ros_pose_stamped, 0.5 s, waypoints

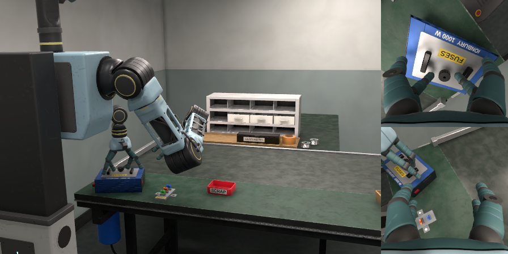R 536 -153 149, 32 63 -71, 89 -46 0, 112, tips 19 -66 131, 19 66 131, -19 66 131, -19 -66 131. L 463 29 80, 1 0 -100, -65 76 0, 112, tips 19 75 127, 19 -75 127, -19 -29 131, -19 29 131. Base. Camera -918 -730 591, 92 31 -22, 31 -95 -2
right_pose: {position: {x: 0.5359, y: -0.1525, z: 0.1495}, orientation: {x: -0.789, y: -0.481, z: -0.326, w: 0.200}}
right_gripper: {position: 0.1117}
right_thumb: {thumb_x: 0.0186, thumb_y: -0.0660, thumb_z: 0.1311}
right_index: {index_x: 0.0186, index_y: 0.0658, index_z: 0.1312}
right_middle: {middle_x: -0.0186, middle_y: 0.0659, middle_z: 0.1311}
right_ring: {ring_x: -0.0186, ring_y: -0.0659, ring_z: 0.1311}
left_pose: {position: {x: 0.4628, y: 0.0288, z: 0.0804}, orientation: {x: -0.346, y: 0.938, z: -0.001, w: 0.003}}
left_gripper: {position: 0.1117}
left_thumb: {thumb_x: 0.0186, thumb_y: 0.0749, thumb_z: 0.1271}
left_index: {index_x: 0.0186, index_y: -0.0748, index_z: 0.1272}
left_middle: {middle_x: -0.0186, middle_y: -0.0287, middle_z: 0.1313}
left_ring: {ring_x: -0.0186, ring_y: 0.0287, ring_z: 0.1311}
base: {forward: 0.0000, left: 0.0000, turn_left: 0.000}

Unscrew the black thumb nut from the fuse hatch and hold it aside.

right_pose: {position: {x: 0.5358, y: -0.1526, z: 0.1495}, orientation: {x: -0.789, y: -0.481, z: -0.326, w: 0.200}}
right_thumb: {thumb_x: 0.0186, thumb_y: -0.0658, thumb_z: 0.1312}
right_index: {index_x: 0.0186, index_y: 0.0657, index_z: 0.1312}
right_middle: {middle_x: -0.0186, middle_y: 0.0657, middle_z: 0.1312}
right_ring: {ring_x: -0.0186, ring_y: -0.0657, ring_z: 0.1312}
left_pose: {position: {x: 0.4617, y: 0.0519, z: 0.0811}, orientation: {x: 0.318, y: 0.948, z: 0.001, w: 0.000}}
left_thumb: {thumb_x: 0.0186, thumb_y: 0.0750, thumb_z: 0.1271}
left_index: {index_x: 0.0186, index_y: -0.0751, index_z: 0.1270}
left_middle: {middle_x: -0.0186, middle_y: -0.0286, middle_z: 0.1313}
left_ring: {ring_x: -0.0186, ring_y: 0.0286, ring_z: 0.1312}
base: {forward: 0.0001, left: 0.0000, turn_left: 0.000}
